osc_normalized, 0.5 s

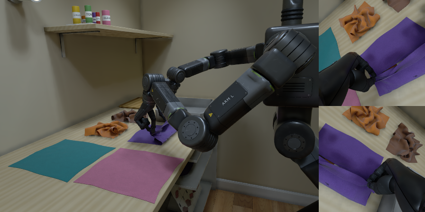R 505 -103 851, -34 10 -93, 94 5 -34, 0, tips 13 43 124, 19 53 126, 3 51 126, -12 47 121, -28 49 109. L 499 90 851, -34 -10 -93, -94 2 34, 0, tips 10 -41 122, 18 -51 124, 6 -45 63, -10 -43 56, -22 -42 51. Base. Camera 77 939 1191, 40 -89 -24, -91 -41 -2

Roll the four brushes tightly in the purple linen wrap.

[0.006, -0.001, -0.002, 0.000, 0.000, 0.000, 1.00, 0.000, 0.000, 0.000, 0.000, 0.000, 0.000, 0.000, 0.000, 0.000, 0.000, 0.000, 0.000, 0.000, 0.000, 0.000, 0.012, -0.001, 0.004, 0.000, 0.000, 0.000, 1.00, 0.000, 0.000, 0.000, 0.000, 0.000, 0.000, 0.000, 0.000, 0.000, 0.000, 0.000, 0.000, 0.000, 0.000, 0.000, 0.000, 0.000, 0.000]
